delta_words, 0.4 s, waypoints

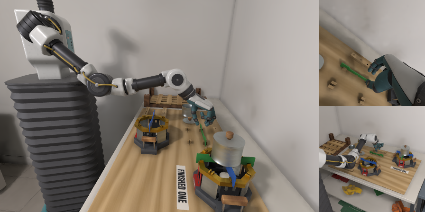R 186 297 611, 8 100 1, 99 -8 -8, 22, tips 15 28 124, 24 65 125, 6 66 126, -10 40 66, -22 39 59. Base. Camera 391, 0 35 94, 100 -1 0

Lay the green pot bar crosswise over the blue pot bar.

R right 16 down 59 tipnear 1 cw 1 tipright 1t500499499i500500500m500500500r500500500l500500500 B500500500
